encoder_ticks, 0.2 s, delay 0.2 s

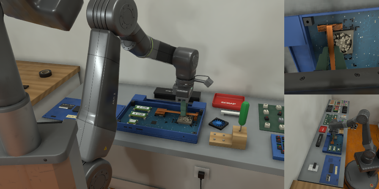R joints 35 32 85 1 64 74, 423 -324 865, 0 2 -100, -94 34 0, 11. Torso joints 326. Base. Camera -486 -192 1438, 88 3 -47, 0 -100 -5
2441,2412,3012,2063,2773,2895,11,326,0,0,2048

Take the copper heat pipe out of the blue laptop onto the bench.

2436,2397,3007,2049,2790,2908,0,326,0,0,2048
